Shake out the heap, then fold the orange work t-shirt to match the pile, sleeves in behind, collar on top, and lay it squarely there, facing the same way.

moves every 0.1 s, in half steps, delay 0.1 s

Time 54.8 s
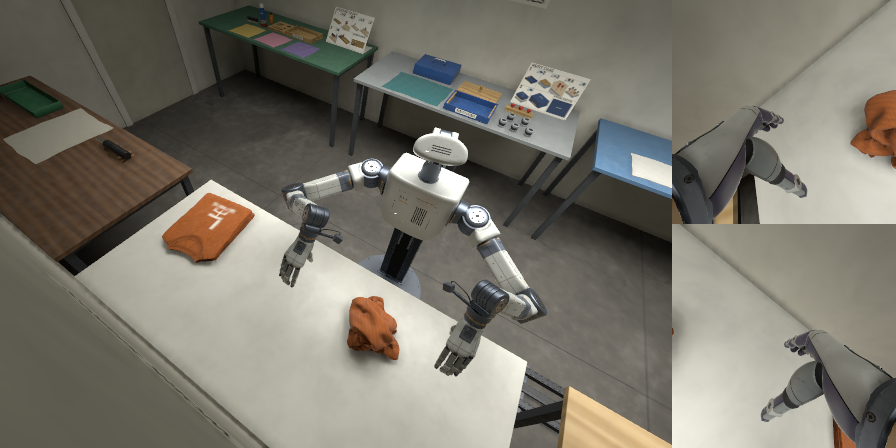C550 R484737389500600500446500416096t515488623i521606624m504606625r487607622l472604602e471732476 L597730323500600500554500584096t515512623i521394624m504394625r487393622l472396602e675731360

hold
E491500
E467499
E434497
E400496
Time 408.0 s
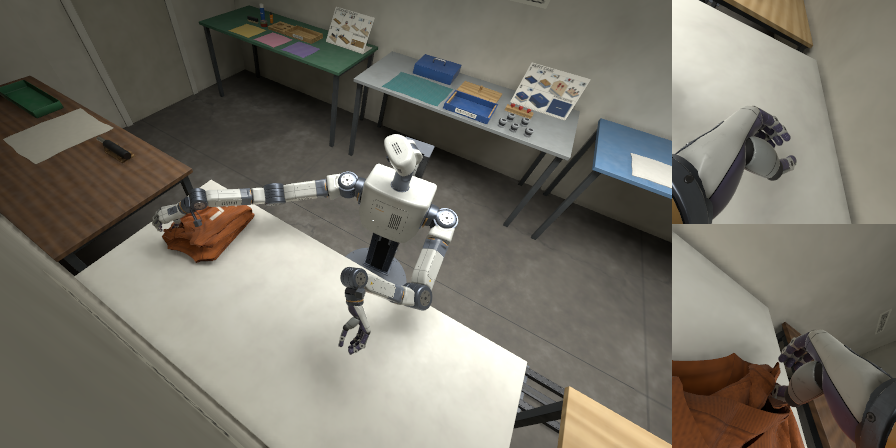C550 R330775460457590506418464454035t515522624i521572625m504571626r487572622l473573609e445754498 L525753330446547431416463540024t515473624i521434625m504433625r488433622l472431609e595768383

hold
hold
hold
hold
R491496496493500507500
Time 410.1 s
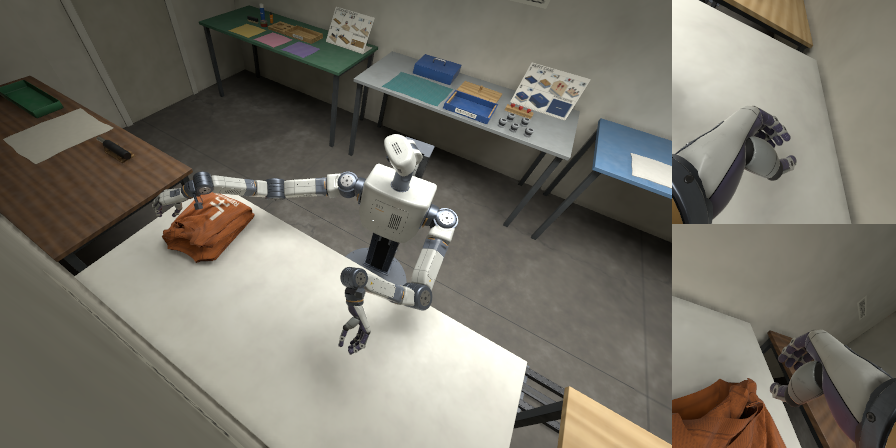C550 R340751460458591494414458470035t515522624i521572625m504571626r487572622l473573609e445754506 L525753330446547431416463540024t515473624i521434625m504433625r488433622l472431609e595768383

R551488501500504490500
R546492503500504490500
R538494501500504492500
R522496500
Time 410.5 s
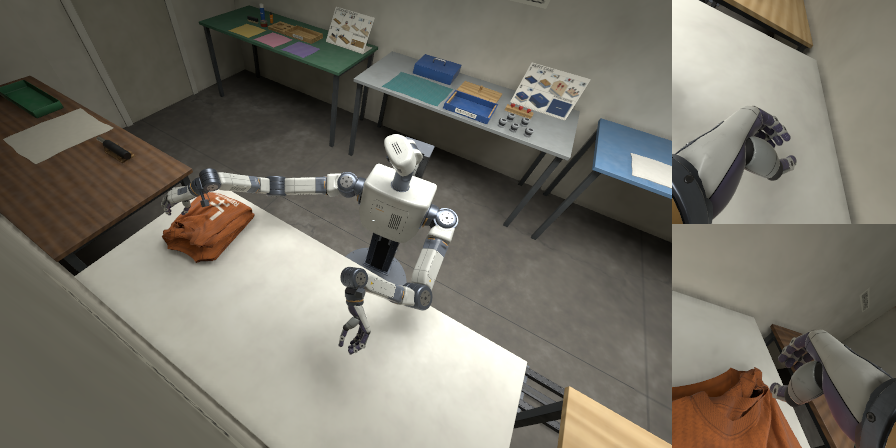C550 R350748461464593496411464472035t515522624i521572625m504571626r487572622l473573609e445755512 L525752330446547431416463540024t515473624i521434625m504433625r488433622l472431609e595768383

hold
R502500500
R500500500
hold
R505500497500502500500t500499500i500502501m500502500r500501500l500502500
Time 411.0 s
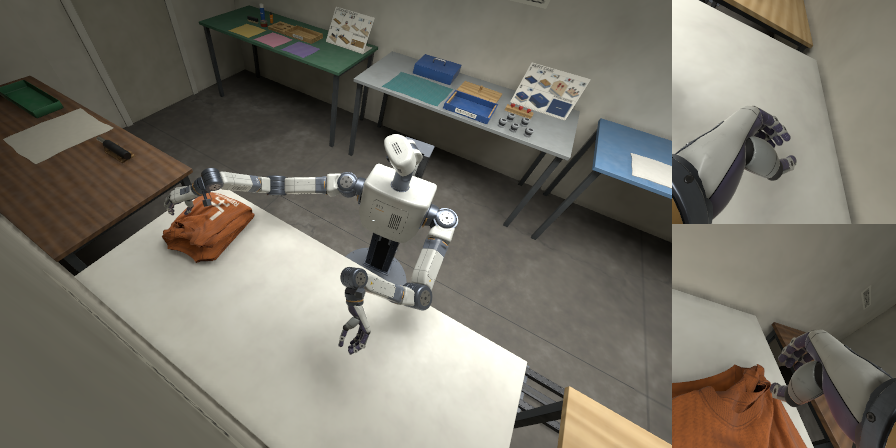C550 R352748461465594496410465473035t515522624i521572625m504571626r487572622l473573609e445755513 L525753330446547431416463540024t515473624i521434625m504433625r488433622l472431609e595768383

R514500488499506504500
R522502480499510508500i500501500r500501500
R527504477498512510500t500499500
R531506473498514510500
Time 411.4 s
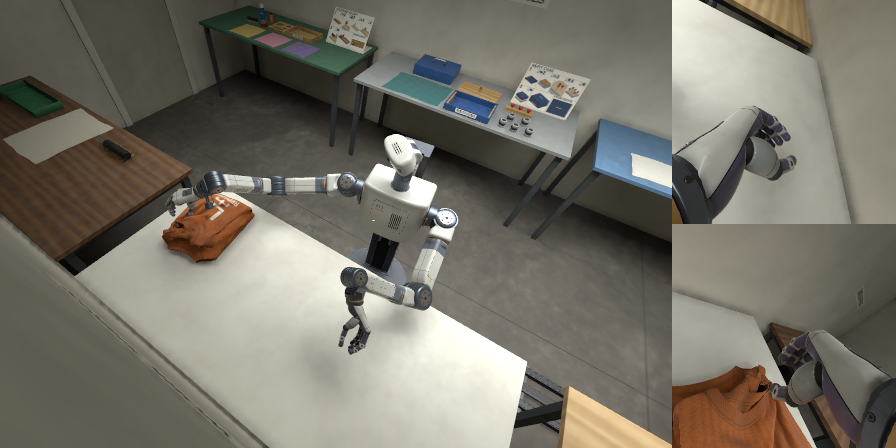C550 R354748458462592497410462477037t515521624i521573626m504573626r487573622l473575609e445756514 L525753330446547431416463540024t515473624i521434625m504433625r488433622l472431609e595768383

R532508471498516510500
R534512472498518512500
R534514470497520514500
R534518470497520514500
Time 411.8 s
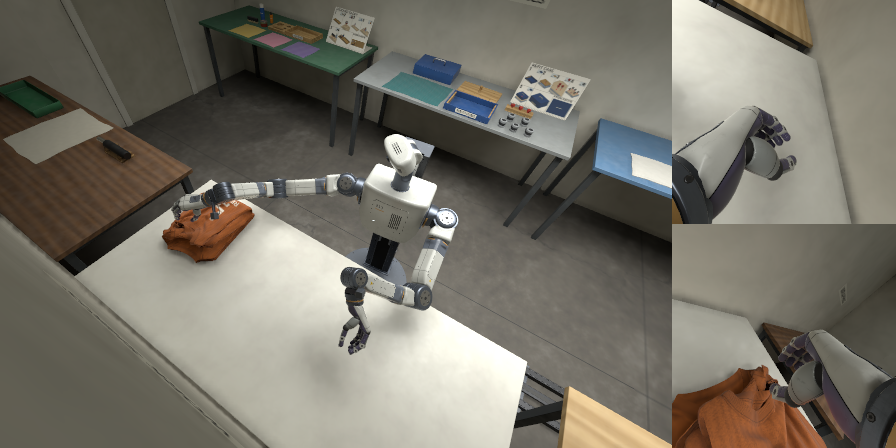C550 R361750453455589500412455488038t515520624i521573625m504573626r487573622l473575609e446760514 L525753330446547431416463540024t515473624i521434625m504433625r488433622l472431609e595768383

R534518470495520513500
R532522471497522514500
R530524471497522516500
R528528473497522516500
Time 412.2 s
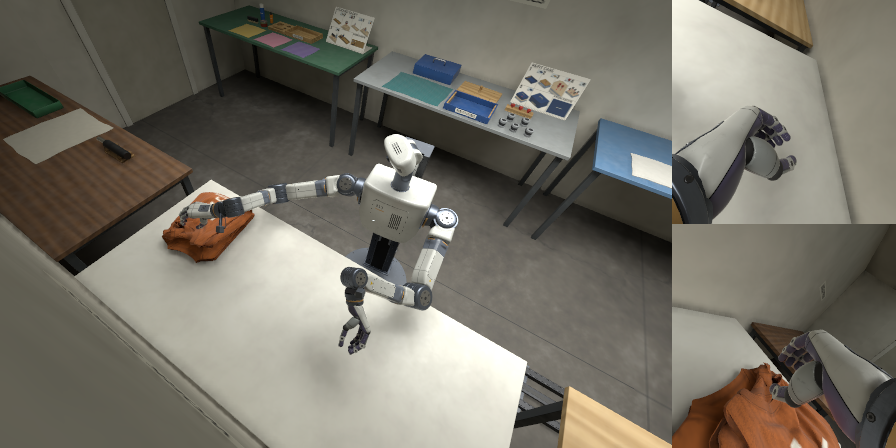C550 R367753448446584505416446501038t515520624i521573625m504573626r487573622l473575609e447765511 L525753330446547431416463540024t515473624i521434625m504433625r488433622l472431609e595768383

R527528477497524516500
R526530479497522514500e508522471
R524532478500520512500e508520471
R520538479502520513500e508520471
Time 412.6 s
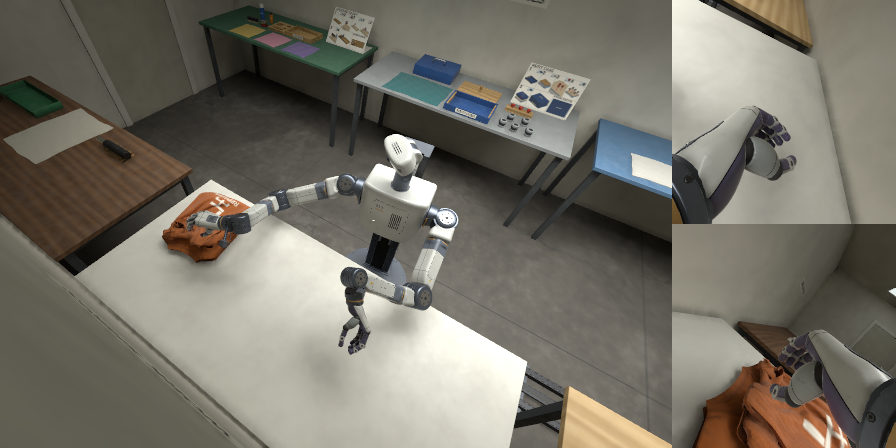C550 R372759444439579512423438515038t515520624i521573625m504573626r487573622l473575609e449770506 L525753330446547431416463540024t515473624i521434625m504433625r488433622l472431609e595768383

R518546481504520511500
R515550483504518511500
R513552486504518511500
R508550491504514509500
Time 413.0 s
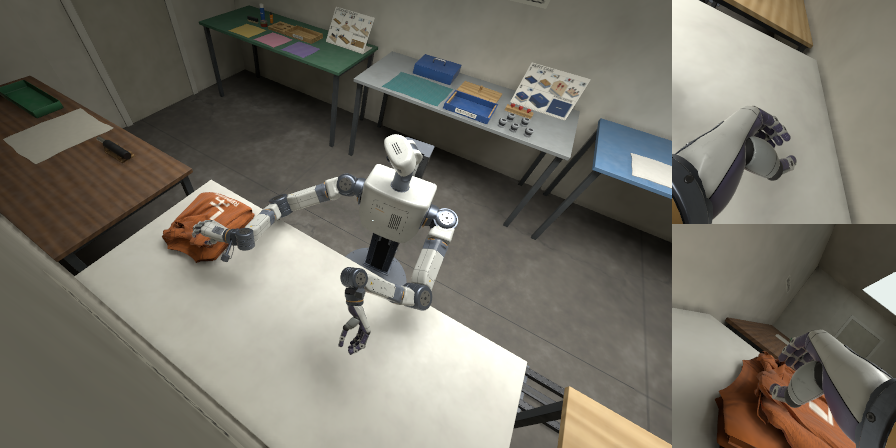C550 R375767440435573521430432523038t515520624i521573625m504573626r487573622l473575609e451775500 L525753330446547431416463540024t515473624i521434625m504433625r488433622l472431609e595768383

R501550496503510505500
R496544501
R491538504500502500500
R486526508
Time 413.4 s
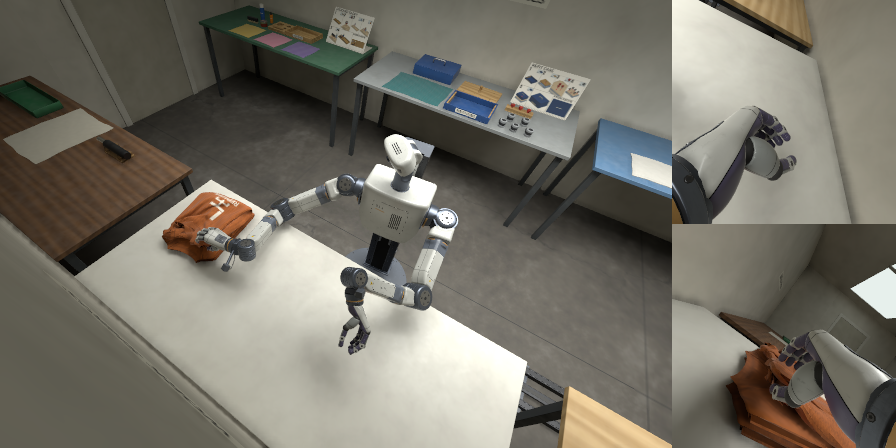C550 R375776440434571526434429526038t515520624i521573625m504573626r487573622l473575609e453779497 L525753330446547431416463540024t515473624i521434625m504433625r488433622l472431609e595768383

R482512509
R478504510
R473500513
R478500510
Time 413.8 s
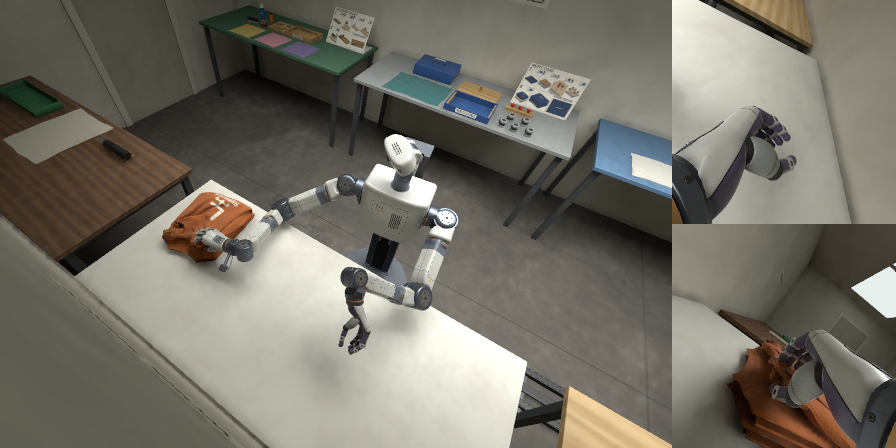C550 R372779442435571526434429526038t515521624i521573625m504573626r487573622l473575609e453779497 L525753330446547431416463540024t515473624i521434625m504433625r488433622l472431609e595768383

R487500506
R496500501
hold
hold
Re495488505
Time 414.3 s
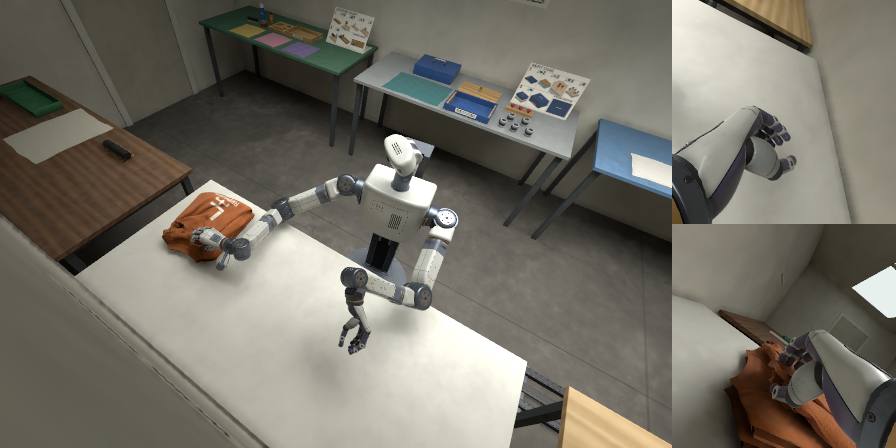C550 R369779443435571526434429526038t515521624i521573625m504573626r487573622l473575609e453779498 L525753330446547431416463540024t515473624i521434625m504433625r488433622l472431609e595768383

Re486472512
R500500500e481458517
R500500500e481456517
Re482456511
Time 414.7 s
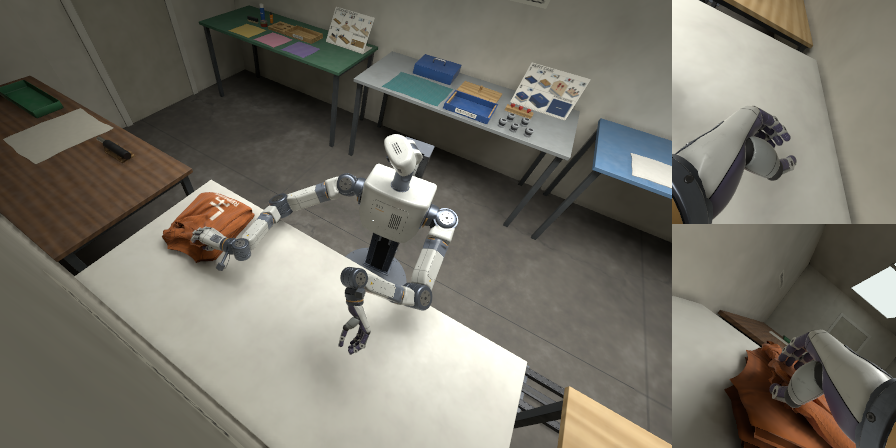C550 R369779443434571526434429526038t515521624i521573625m504573626r487573622l473575609e451774500 L525753330446547431416463540024t515473624i521434625m504433625r488433622l472431609e595768383

Re484458511
Re486458510
Re487458506
Re489460506
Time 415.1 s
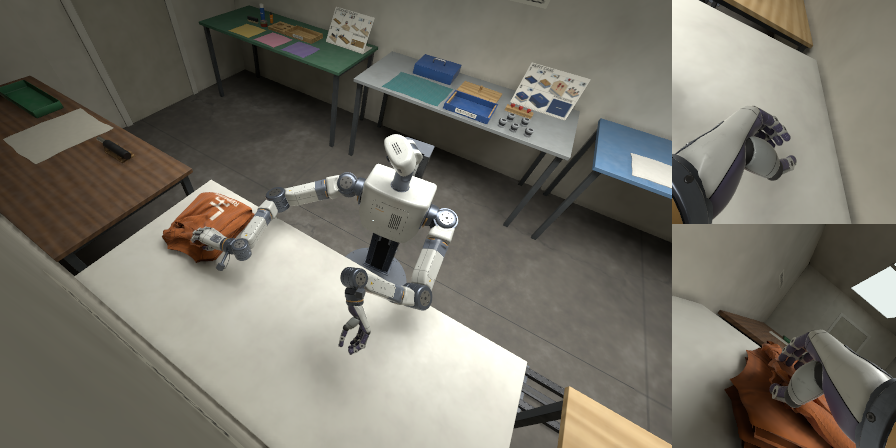C550 R369779443434571526434429526038t515521624i521573625m504573626r487573622l473575609e448766502 L525752330446547431416463540024t515473624i521434625m504433625r488433622l472431609e595768383

Re491464504
hold
R500500500
hold
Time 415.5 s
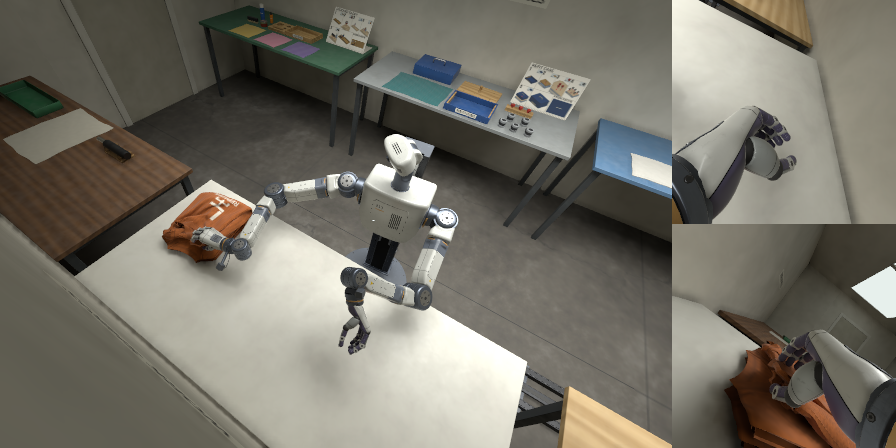C550 R369779443434571526434429526038t515520624i521573625m504573626r487573622l473575609e446760502 L525752330446547431416463540024t515473624i521434625m504433625r488433622l472431609e595768383

hold
Rt500505500i500495500m500494500r500495500l500495500
hold
Rt500505500i500495500m500494500r500495500l500495500
Rt500504500i500495500m500494500r500495500l500495500
Rt500504500i500495500m500494500r500495500l500495500
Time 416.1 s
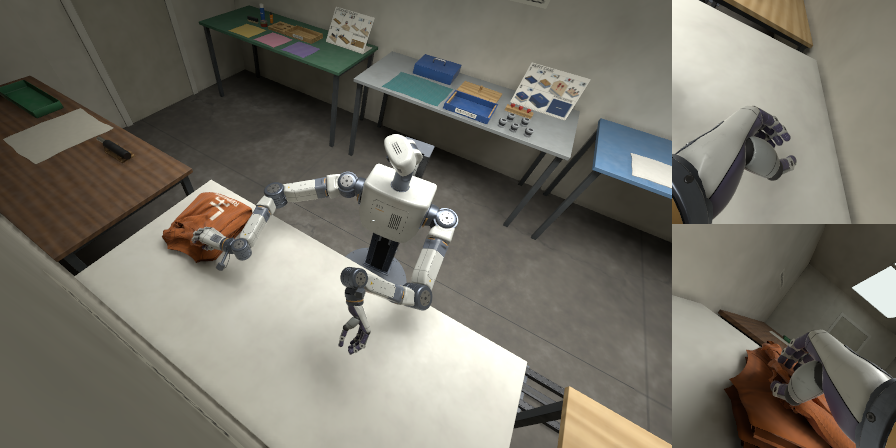C550 R369779443435571526434429526028t515525624i521568625m504567626r487569622l473570609e446760502 L525753330446547431416463540024t515473624i521434625m504433625r488433622l472431609e595768383

Rt500504500i500495500m500494500r500495500l500495500
Rt500504500i500495500m500494500r500495500l500495500
Rt500504500i500495500m500494500r500495500l500495500
Rt500504500i500495500m500494499r500495500l500495500
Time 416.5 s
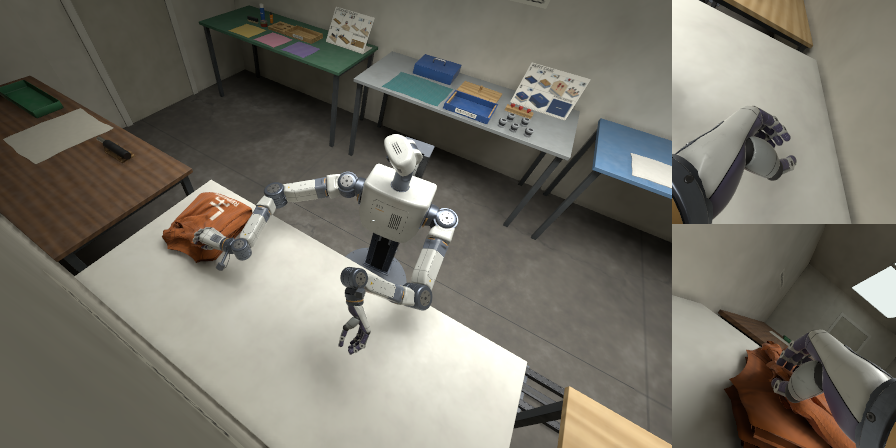C550 R369779443435571526434429526017t515530624i521562625m504560626r487562622l473564609e446760502 L525753330446547431416463540024t515473624i521434625m504433625r488433622l472431609e595768383

Rt500505500i500495500m500494499r500495500l500495500
Rt499505500i500495500m500494500r500495500l500495500
Rt499505500i500494500m500495500r500494500l500495500
Rt500506500i500494500m500494500r500494500l500495500
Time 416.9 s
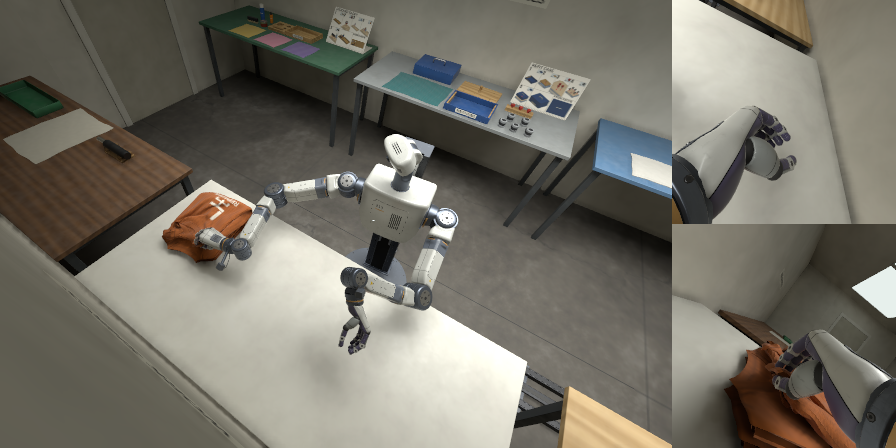C550 R369779443434571526434429526005t515535625i521556626m504553626r487556622l472557609e446760502 L525753330446547431416463540024t515473624i521434625m504433625r488433622l472431609e595768383

Rt500507499i500494499m500494499r500494500l500495500
Rt500508499i500493498r500495500l500495500
Rt501512496i499493498m500495497
Rt503527489i498486494m501490495
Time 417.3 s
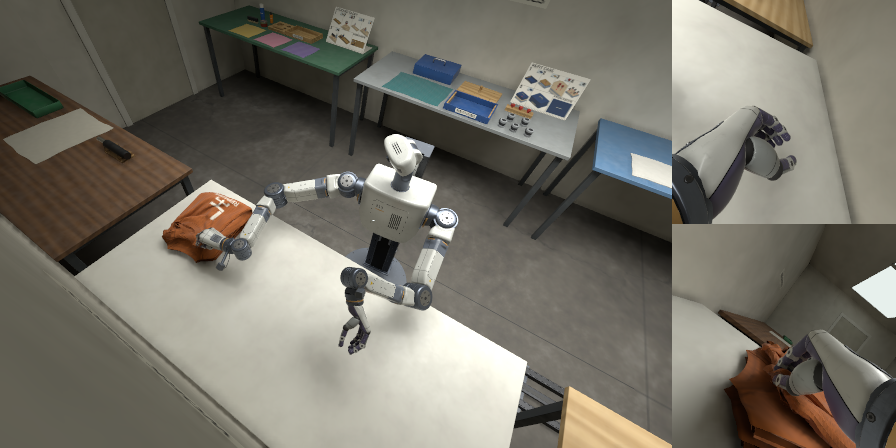C550 R369779443434571526434429526000t515536626i522551626m504551627r487549622l472551609e446760502 L525753330446547431416463540024t515473624i521434625m504433625r488433622l472431609e595768383

Rt505540479i497479490m502486492
Rt506543477i497478489m502485492
R500498500
hold
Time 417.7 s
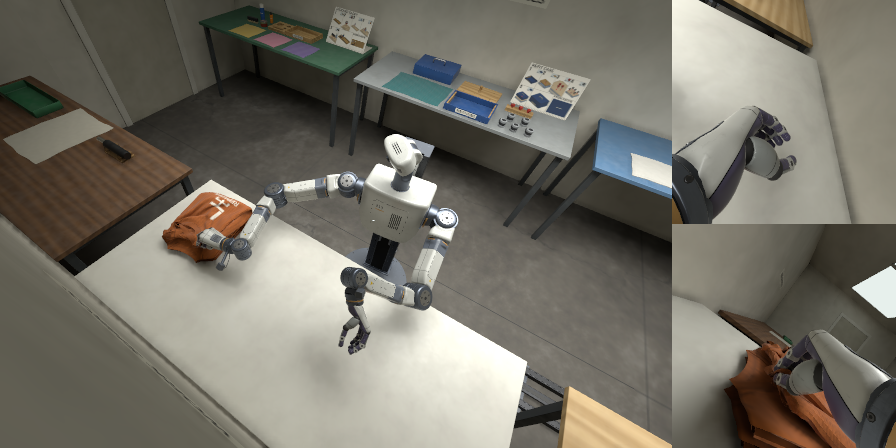C550 R369779443434571526434429526000t515538625i521550626m501550627r487547622l472549609e446760502 L525753330446547431416463540024t515473624i521434625m504433625r488433622l472431609e595768383

Ri497477488
hold
R500498500
hold
R500498500
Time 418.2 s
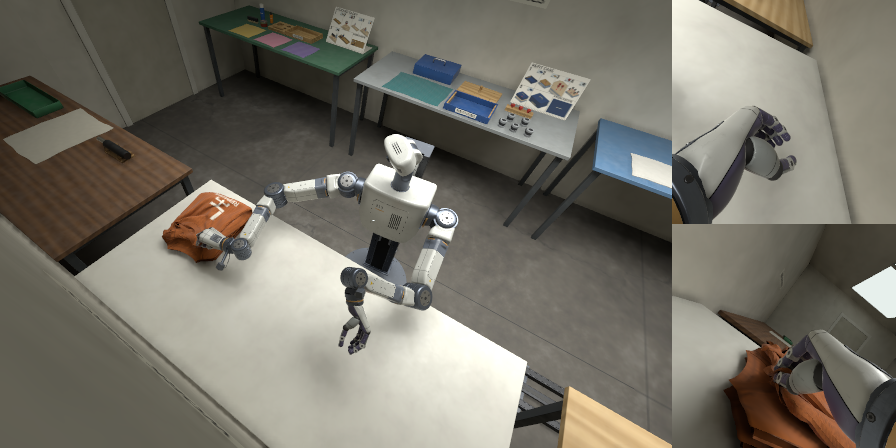C550 R369778443434571526434429526000t515538625i521551626m502550627r487547622l472549609e446760502 L525753330446547431416463540024t515473624i521434625m504433625r488433622l472431609e595768383

R500498500
hold
R500498500
hold
R500498500
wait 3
R502496498
R507492495
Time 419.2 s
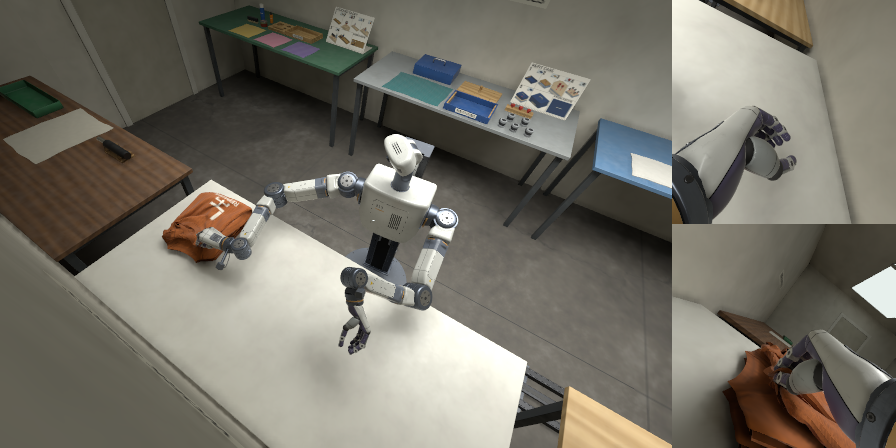C550 R369778443434571526434429526000t515538625i521551626m502550627r487547622l472549609e446759503 L525753330446547431416463540024t515473624i521434625m504433625r488433622l472431609e595768383

R512486492
R514486490
R514488490
R514490490
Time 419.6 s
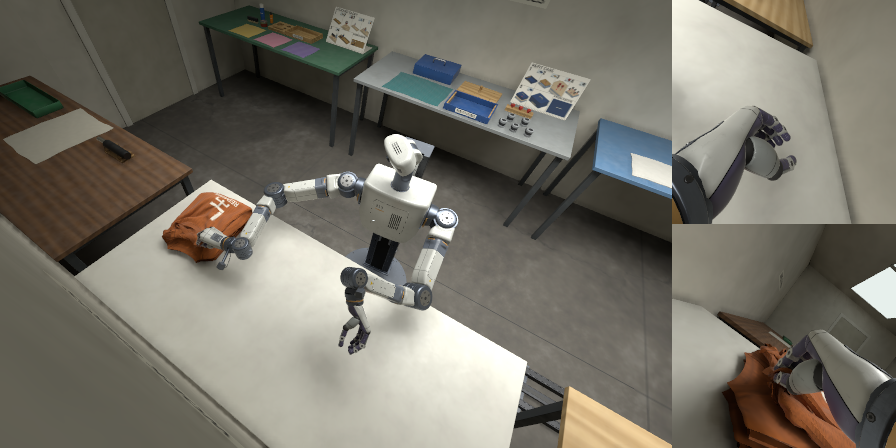C550 R371776442434571526434429526000t515538625i521551626m502550627r487547622l472549609e446759502 L525753330446547431416463540024t515473624i521434625m504433625r488433622l472431609e595768383

R516494489
R519498487
R519502487
R519502487
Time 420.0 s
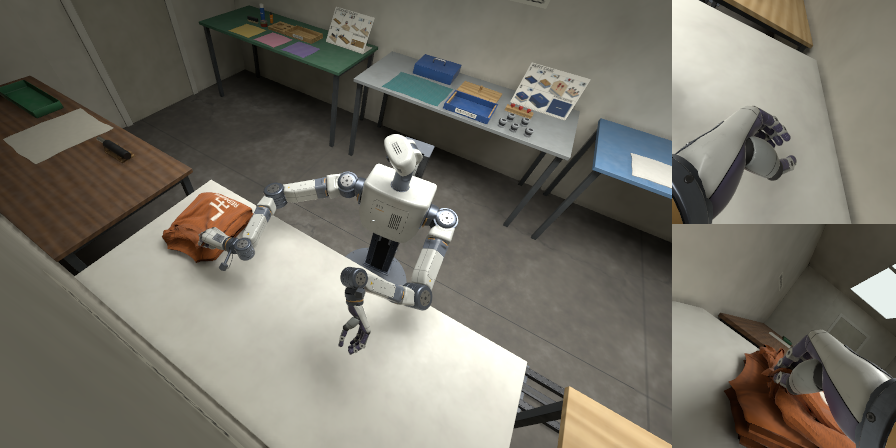C550 R374774440434571526434429526000t515538625i521551626m502550627r487547622l472549609e446759501 L525753330446547431416463540024t515473624i521434625m504433625r488433622l472431609e595768383

R516504489
R516506489
R514506490
R514506492
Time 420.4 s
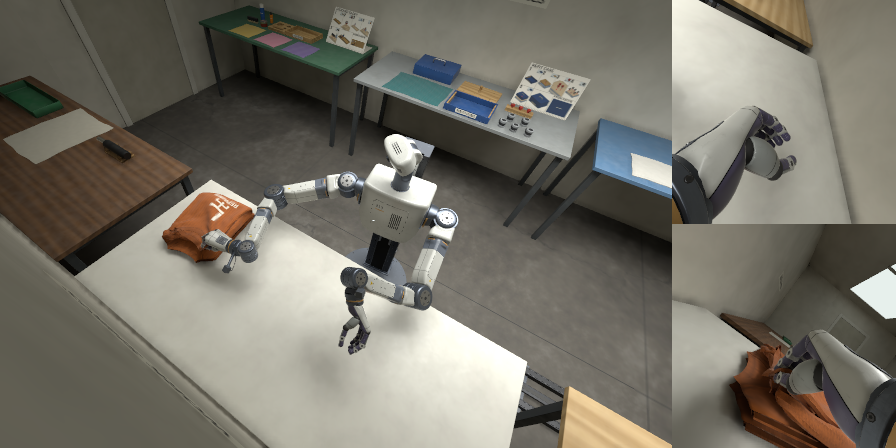C550 R378775437434571526434429526000t515538625i521551626m502550627r487547622l472549609e446760500 L525753330446547431416463540024t515473624i521434625m504433625r488433622l472431609e595768383

R507504495
R503502496
R500500498
hold
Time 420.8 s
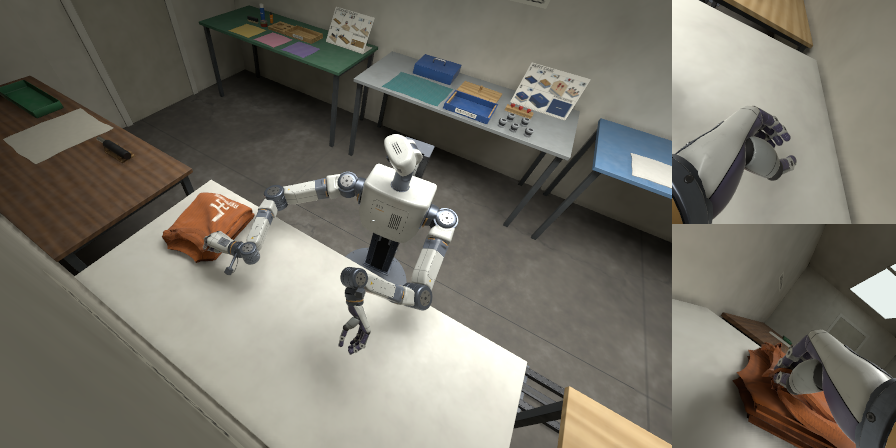C550 R379776436434571526434429526000t515538625i521551626m502550627r487547622l472549609e446761499 L525753330446547431416463540024t515473624i521434625m504433625r488433622l472431609e595768383

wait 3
Rt505537480i497480490m503488493r500502500l500501500
Rt502519491i499494496m502501497r500508500l499507501
R500502500t500496498i499512500m501512499r500518500l499517501
Rt500486500i499516501m501514500r500519500l500519500
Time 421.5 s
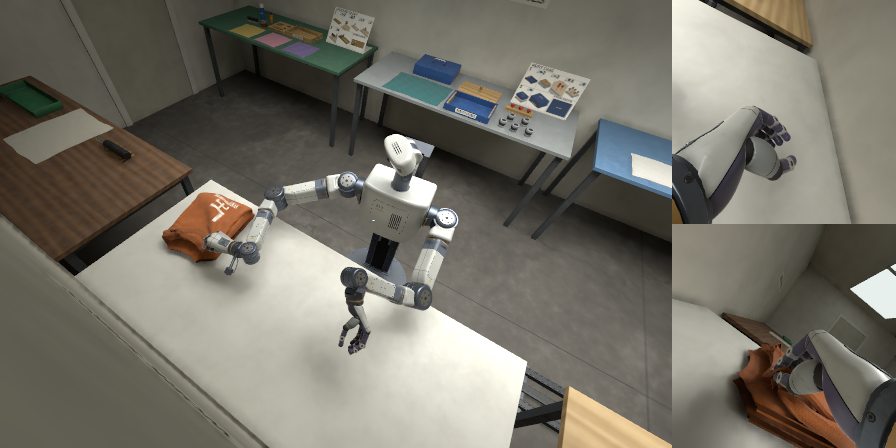C550 R379776436434571526434429526000t515540624i522553626m503553626r487552622l471554610e446761499 L525753330446547431416463540024t515473624i521434625m504433625r488433622l472431609e595768383

Rt500483501i499517500m501515499r501512500l501513499
Rt500488501i500509499m501509499r500506500l501506499
Rt500497500i500502499m501504499r500502500
hold
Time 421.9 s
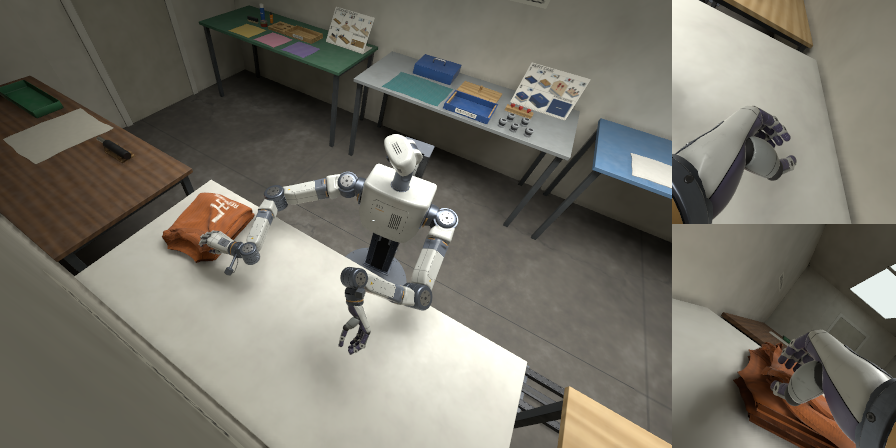C550 R379776436434571526434429526030t515524624i521569625m504569625r487568622l472570609e446761499 L525753330446547431416463540024t515473624i521434625m504433625r488433622l472431609e595768383

Rm500499500
hold
R500502500
hold
R502502500
R502502500
hold
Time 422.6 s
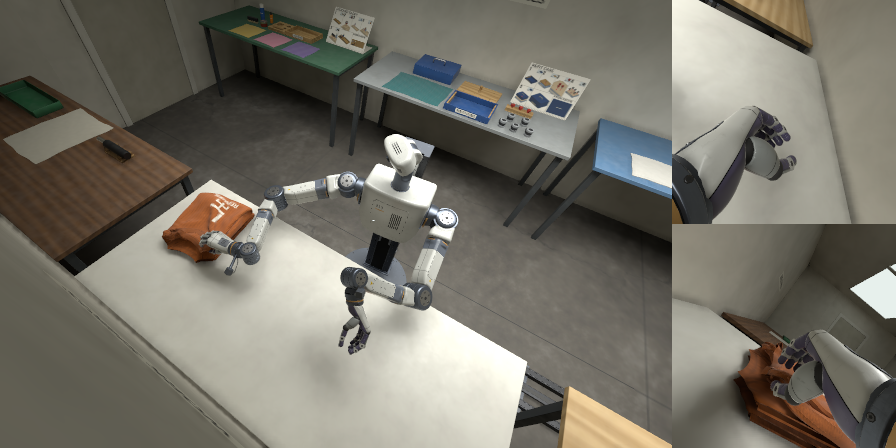C550 R379776436434571526434429526028t515525624i521568625m504568625r487569622l472570609e446761499 L525753330446547431416463540024t515473624i521434625m504433625r488433622l472431609e595768383

R500502500
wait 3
R511500494500498500500e498494500
R523498488500496500500
R530492483500492500500
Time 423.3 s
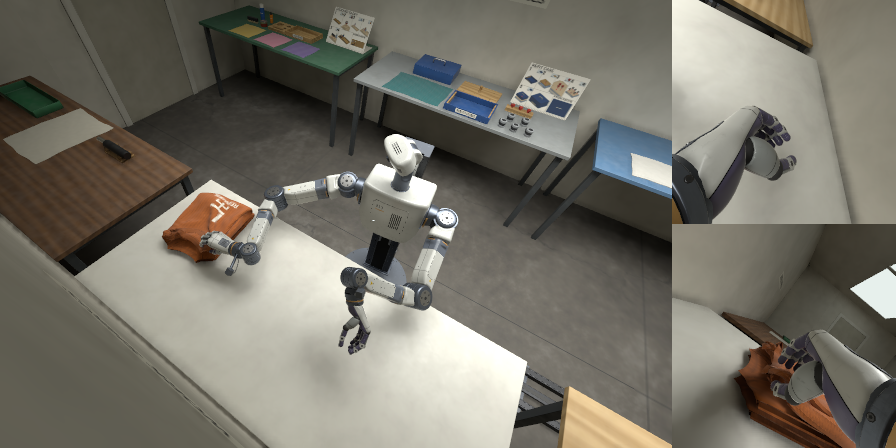C550 R380777436434571526434429526028t515525624i521568625m504568625r487569622l472570609e446761499 L525753330446547431416463540024t515473624i521434625m504433625r488433622l472431609e595768383

R531488486500490500500
R533480488499488496500
R532472492498488491500
R532458494496486487500
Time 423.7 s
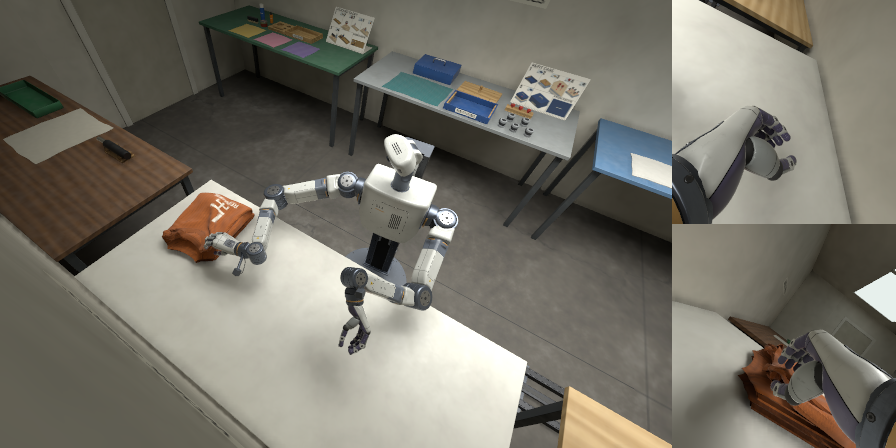C550 R386775433433571522432430522028t515525624i521568625m504568625r487569622l472570609e446760500 L525753330446547431416463540024t515473624i521434625m504433625r488433622l472431609e595768383

R529450499495484485500
R523448506495484485500
R518450514497484485500
R515452519499486484500
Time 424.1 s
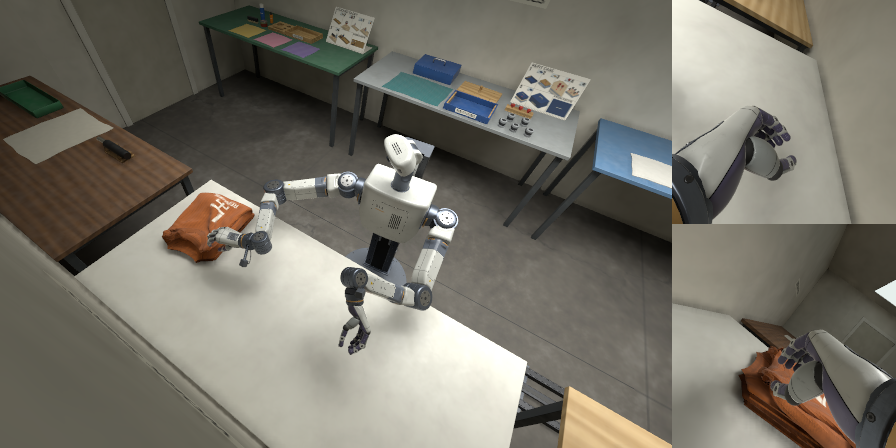C550 R392766432438578513424437516028t515525624i521568625m504568625r487569622l472570609e445756505 L525753330446547431416463540024t515473624i521434625m504433625r488433622l472431609e595768383

R514454523499488482500
R513454529499488482500
R514456533499488484500e500468543
R516458536499488484500
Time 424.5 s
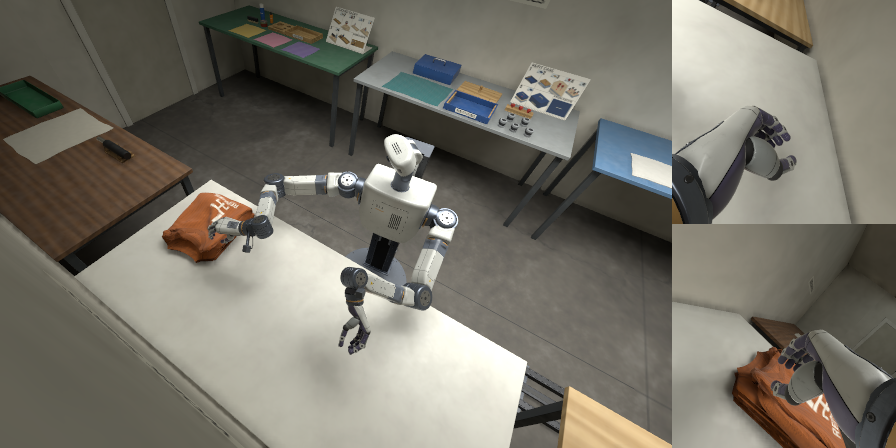C550 R395757437447584508416446510028t515525624i521568625m504568625r487569622l472570609e444752511 L525753330446547431416463540024t515473624i521434625m504433625r488433622l472431609e595768383

R517458540497490483500
R517460542497490481500
R516462546499490482500
R515466550499490484500
